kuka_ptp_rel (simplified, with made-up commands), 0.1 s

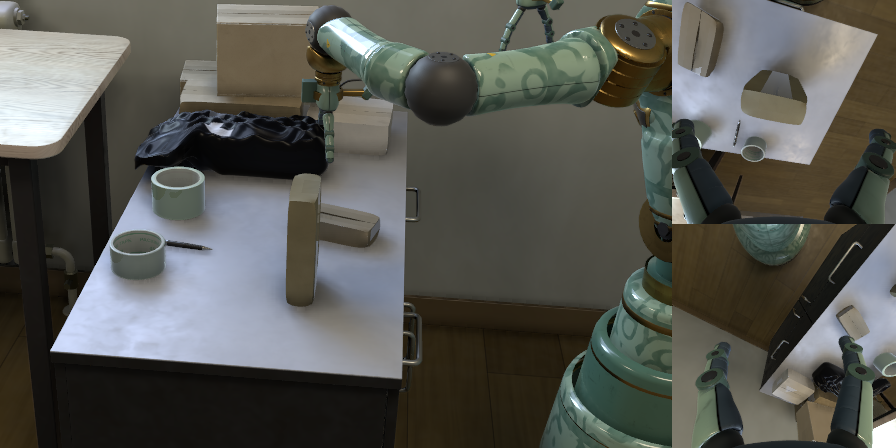R joints 109 11 -84 98 102 -96 -2, 354 54 968, 0 0 -100, 0 100 0, 83, tips 0 -50 96, 0 49 97. L joints -57 89 64 97 89 -90 -20, 328 442 875, 0 0 -100, -90 44 0, 83, tips 0 68 84, 0 -68 84. Torso joints 288. Camera -876 1205 1502, 74 -48 -47, -53 -85 5

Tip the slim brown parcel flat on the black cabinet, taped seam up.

R: PTP_REL {A1 -0.43, A2 0.03, A3 -0.06, A4 0.10, A5 -0.36, A6 0.09, A7 0.03}
L: PTP_REL {A1 -0.06, A2 2.11, A3 -2.94, A4 -3.19, A5 1.12, A6 2.89, A7 -4.18}
SET_torso({t1 2.2})
